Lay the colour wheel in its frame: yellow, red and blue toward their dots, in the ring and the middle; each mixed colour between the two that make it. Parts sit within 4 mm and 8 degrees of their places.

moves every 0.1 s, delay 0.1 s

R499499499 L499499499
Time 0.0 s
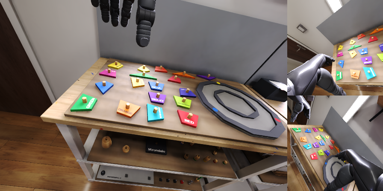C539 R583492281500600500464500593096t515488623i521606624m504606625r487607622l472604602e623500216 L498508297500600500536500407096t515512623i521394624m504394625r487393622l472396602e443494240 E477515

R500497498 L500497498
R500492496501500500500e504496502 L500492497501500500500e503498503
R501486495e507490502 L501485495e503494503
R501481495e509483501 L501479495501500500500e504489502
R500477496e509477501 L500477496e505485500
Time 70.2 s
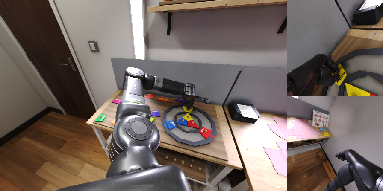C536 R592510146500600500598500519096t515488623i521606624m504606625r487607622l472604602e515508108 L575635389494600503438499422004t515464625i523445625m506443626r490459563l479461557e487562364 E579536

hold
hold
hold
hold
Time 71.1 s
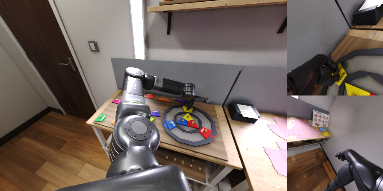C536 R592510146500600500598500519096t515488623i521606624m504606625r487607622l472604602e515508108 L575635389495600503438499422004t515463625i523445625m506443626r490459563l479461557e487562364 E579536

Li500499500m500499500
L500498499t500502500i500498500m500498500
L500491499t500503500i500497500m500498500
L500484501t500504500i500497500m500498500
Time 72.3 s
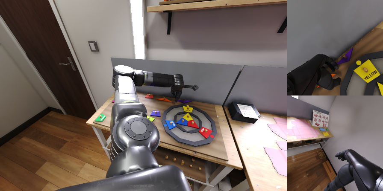C536 R592509146500600500598500519096t515488623i521606624m504606625r487607622l472604602e515507108 L553627408498600500469500405027t515474625i524432625m506432626r490460566l478461559e474558361 E579536

L462505534500481498500
L467511529500484499500
L475513522500488500500
L485511515500492500500
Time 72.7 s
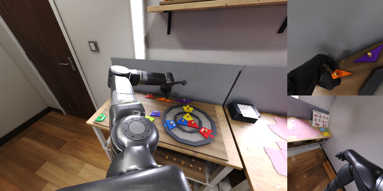C536 R592509146500600500598500519096t515488623i521606624m504606625r487607622l472604602e516508108 L539631421500600499491499400027t515474625i524432625m506432626r490460566l478461559e471557361 E579536

L493507507
L498502502501499500500
hold
hold
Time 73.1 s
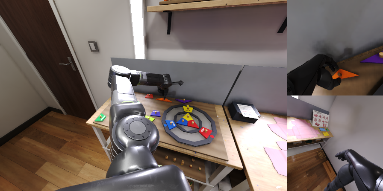C536 R592509146500600500598500519096t515488623i521606624m504606625r487607622l472604602e515508108 L537633423500600500494500400027t515474625i524432625m506432626r490460566l478461559e471557361 E579536

L501499499
L501503499t500494500i500505500m500506500
L502509499
L502511499t500494500i500506500m500506500
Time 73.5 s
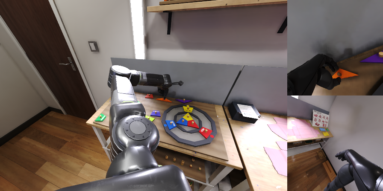C536 R592509146500600500598500519096t515488623i521606624m504606625r487607622l472604602e516508108 L537635423500600500494500400019t515470625i524436626m506436626r490460566l478461559e472558361 E579536

L502509500t500494500i500506500m500506500
L501504499t500495500i500506500m500506500
L501501499t500494500i500506500m500506500
Lt500494500i500506500m500506500
